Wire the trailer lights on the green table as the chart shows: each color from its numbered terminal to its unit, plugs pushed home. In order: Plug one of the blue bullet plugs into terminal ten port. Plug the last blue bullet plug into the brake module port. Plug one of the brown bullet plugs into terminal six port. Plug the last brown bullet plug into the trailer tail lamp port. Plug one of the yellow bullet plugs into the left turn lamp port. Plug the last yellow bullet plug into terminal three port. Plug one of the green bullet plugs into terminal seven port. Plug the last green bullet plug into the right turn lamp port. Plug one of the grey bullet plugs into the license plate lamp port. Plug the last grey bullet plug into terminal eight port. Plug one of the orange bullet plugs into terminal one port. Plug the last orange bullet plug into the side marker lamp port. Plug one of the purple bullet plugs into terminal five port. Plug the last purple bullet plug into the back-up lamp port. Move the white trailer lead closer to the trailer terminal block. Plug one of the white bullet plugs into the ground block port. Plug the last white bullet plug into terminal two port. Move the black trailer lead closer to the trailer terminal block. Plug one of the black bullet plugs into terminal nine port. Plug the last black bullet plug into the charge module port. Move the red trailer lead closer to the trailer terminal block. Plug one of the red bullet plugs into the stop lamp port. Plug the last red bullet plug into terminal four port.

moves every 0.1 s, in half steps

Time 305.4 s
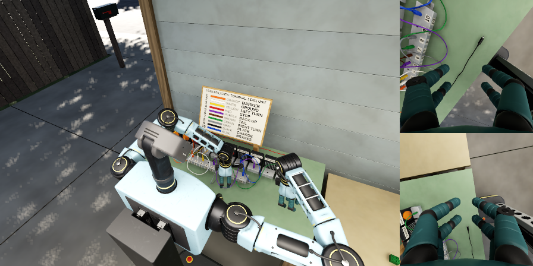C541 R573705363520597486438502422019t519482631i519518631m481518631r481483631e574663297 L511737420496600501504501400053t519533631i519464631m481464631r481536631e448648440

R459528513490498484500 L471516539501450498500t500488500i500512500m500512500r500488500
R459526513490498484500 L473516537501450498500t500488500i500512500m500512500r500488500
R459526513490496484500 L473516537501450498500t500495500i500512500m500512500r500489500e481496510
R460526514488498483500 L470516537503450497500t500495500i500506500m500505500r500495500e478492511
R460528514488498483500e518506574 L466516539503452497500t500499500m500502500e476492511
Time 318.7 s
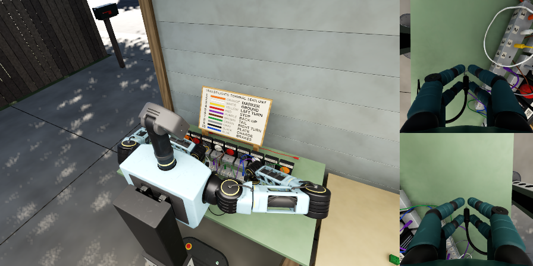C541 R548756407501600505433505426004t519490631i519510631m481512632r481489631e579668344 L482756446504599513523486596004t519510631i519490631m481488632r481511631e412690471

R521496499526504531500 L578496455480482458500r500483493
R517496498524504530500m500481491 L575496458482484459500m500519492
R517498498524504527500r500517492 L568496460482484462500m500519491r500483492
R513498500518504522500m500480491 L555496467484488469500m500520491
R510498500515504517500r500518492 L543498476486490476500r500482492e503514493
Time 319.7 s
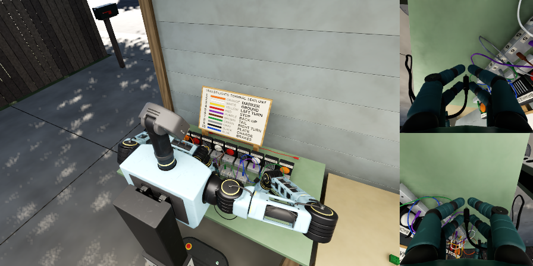C541 R553755408479595524430503429004t519490631i519510631m481512632r481489631e575668327 L500755436532595501508497600004t519510631i519490631m481488632r481511632e414696468

hold
Rm500478489 Lm500522490
Rr500520490 Lm500522489r500480490
hold
R494498501m500477489 L494500501
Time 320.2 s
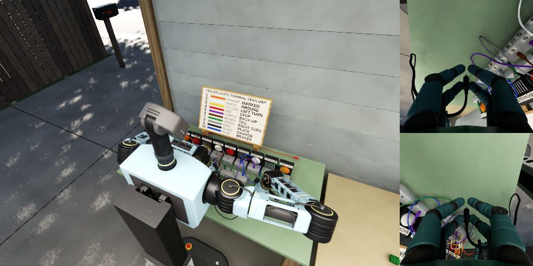C541 R553755407479595524430503429004t519490631i519510631m481512632r481489631e575668327 L500755436532595501508497600004t519510631i519490631m481488632r481511632e413696468

Lm500523489
R494498501m500477488 Lm500523488
Rr500521490 Lr500479490
Rm500476488
Rr500521489 Lm500524488r500479489
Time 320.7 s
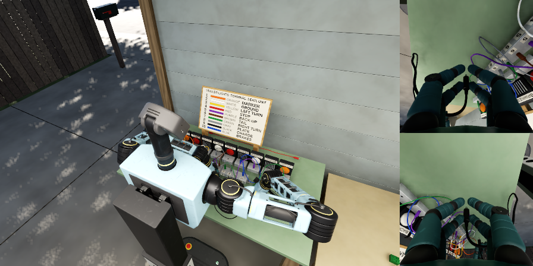C541 R552755408479595524430503429004t519490631i519510631m481511632r481489632e575668327 L500755437532595501508497600004t519510631i519490631m481488632r481511632e413696468

hold
Rm500476487r500522489 Lm500524487r500478489 B501499500
B506493500
Rm500475487 B512484499
Lm500525487 B515480499
Rr500523488 Lr500477488 B511485499
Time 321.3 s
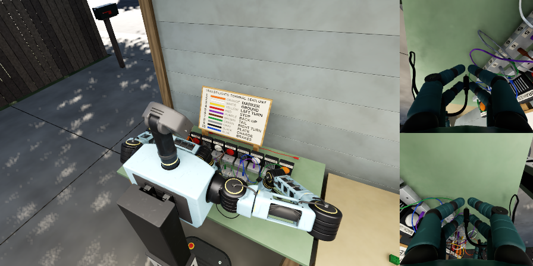C541 R558755409479595524430503429004t519490631i519510631m481511632r481488632e582668328 L505755438532595500508497600004t519510631i519490631m481489632r481511632e419696469

Rm500475486 Lm500525486
hold
Rm500474486
Rr500524488 Lm500526486
hold
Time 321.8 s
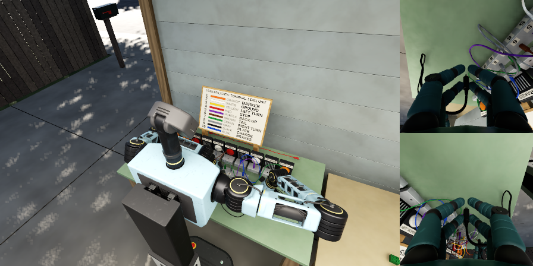C541 R559754408479595524430503429004t519490631i519510631m481511632r481489632e583668328 L507755438532595501508497600004t519510631i519490631m481489632r481511632e421696469

R507504501499500502500r500524487 Lm500526485r500476487
hold
Rm500473485r500525487
Lm500527485r500475487
hold
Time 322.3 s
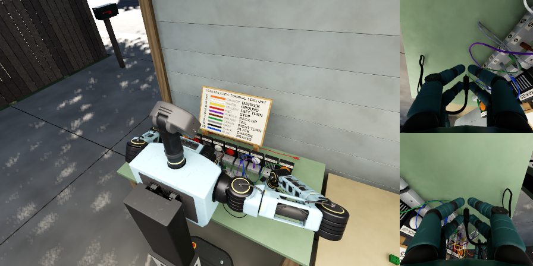C541 R560755409479595524430502429004t519490631i519510631m481511631r481489632e583668328 L508755438532595501508497600004t519510631i519490631m481489631r481511632e421696469

Rr500525486 Lr500475486
hold
Rr500526486 Lm500527484
R499498502500502500500m500472484 Lr500474486
R505496517500510500500 Lm500528484
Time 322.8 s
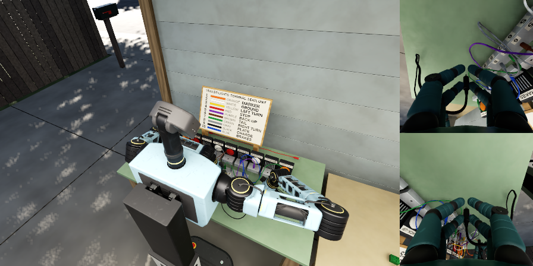C541 R560755409479595524430502429004t519490631i519510631m481511631r481489632e583668328 L508755438532595500508497600004t519510631i519490631m481489631r481511632e421696469

R515494535500520500500 Lr500474485
R526494557500534500500r500526485
R533492573500542500500r500527485 Lr500473485
R537492581501548498500 Lm500528483
R539490586501550498500m500471483
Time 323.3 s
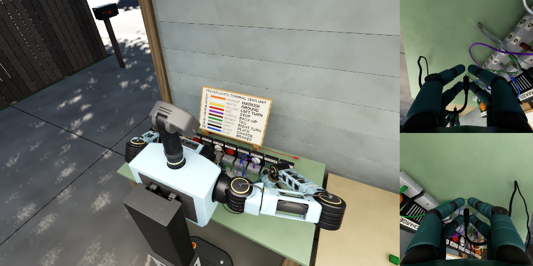C541 R566754420484595528416501446004t519490631i519510631m481511631r481489631e586668337 L508755438532595500508497600004t519510631i519490631m481489631r481511632e421696469

R537490587501550498500 Lm500529483
R537490587501550498500 Lr500473484
R536490589501550498500r500528484e504498581
R538492590501550498500e500496585 Lr500472484
R539496591501550498500e496496587
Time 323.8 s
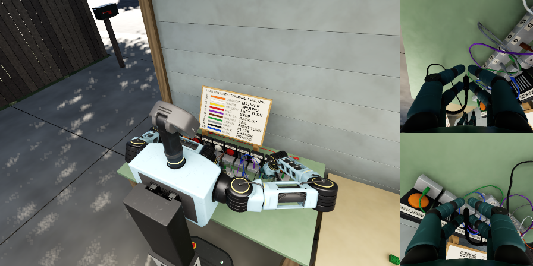C541 R575753438495595531402502479004t519490631i519510631m481511631r481489631e587668352 L508755438532595501508497600004t519510631i519490631m481489631r481511631e421696469

R539506591501548498500m500470482 Lm500530482
R537528587501544498500
R534554579501536498500r500529484 Lr500472483
R525582559501524498500r500529483 Lr500471483
R517594537
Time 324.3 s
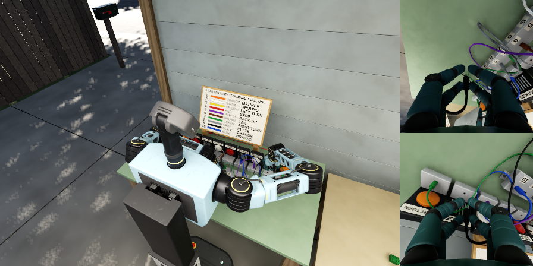C541 R583760455503595531400501508004t519490631i519510631m481511631r481489631e584672370 L508755438532595501508497600004t519510631i519490631m481489631r481511631e421696469

R507588516
R502570504m500469481
R500546497 Lm500531481
R498526496r500530483 Lr500470482
Rr500530482
